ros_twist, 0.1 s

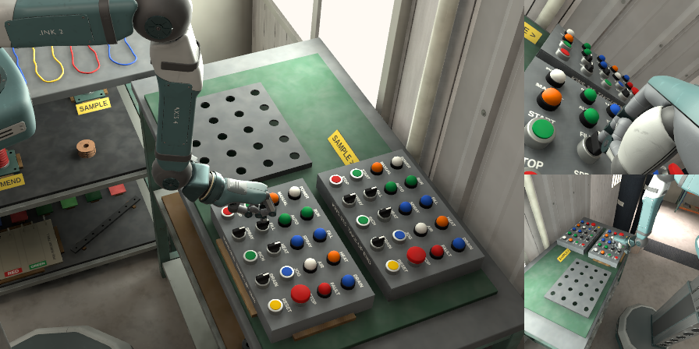R 487 -267 96, 26 -17 -95, 79 -53 31, 0, tips 21 44 80, 17 50 125, 6 44 74. Camera -113 -1072 1276, 41 56 -72, 82 -58 2

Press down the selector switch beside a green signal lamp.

twist: {linear: {x: 0.008, y: -0.007, z: 0.057}, angular: {x: 0.00, y: 0.00, z: 0.00}}
gripper: {position: 0.000}
thumb: {thumb_x: 0.000, thumb_y: 0.000, thumb_z: 0.000}
index: {index_x: 0.000, index_y: 0.000, index_z: 0.000}
middle: {middle_x: 0.000, middle_y: 0.000, middle_z: 0.000}
